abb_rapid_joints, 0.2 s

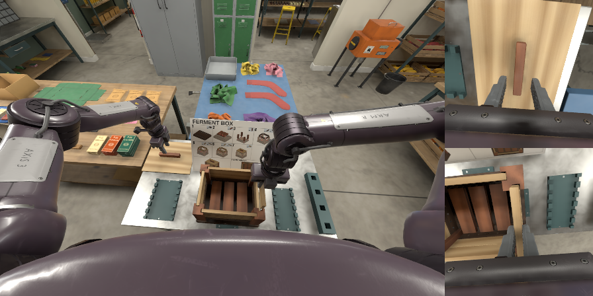R joints 101 44 -114 132 -73 -4 0, 331 -149 231, 0 0 -100, -8 -100 0, 11. L joints 87 30 -127 58 -55 17 29, 585 307 105, 0 0 -100, 100 -8 0, 40. Torso joints 884. Base. Head 0 55. Camera 129 2 764, 57 0 -82, 0 -100 0
T_ROB_R: MoveAbsJ [101.5,44.0,-113.9,131.7,-72.7,-4.3,-0.2], vmax, fine, tool0;
T_ROB_R: g_MoveTo 10.9;
T_ROB_L: MoveAbsJ [86.9,30.2,-126.6,57.6,-55.0,16.8,29.1], vmax, fine, tool0;
T_ROB_L: g_MoveTo 40.0;
Set_torso [884.2];
Set_base [0.0,0.0,0.0];
Set_head [0.0,55.1];

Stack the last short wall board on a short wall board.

T_ROB_R: MoveAbsJ [100.2,43.8,-114.5,131.1,-71.8,-5.7,-0.8], vmax, fine, tool0;
T_ROB_R: g_MoveTo 0.0;
T_ROB_L: MoveAbsJ [86.9,30.3,-126.6,57.7,-55.0,16.7,29.1], vmax, fine, tool0;
Set_base [0.1,0.1,0.0];
Set_head [0.1,55.1];
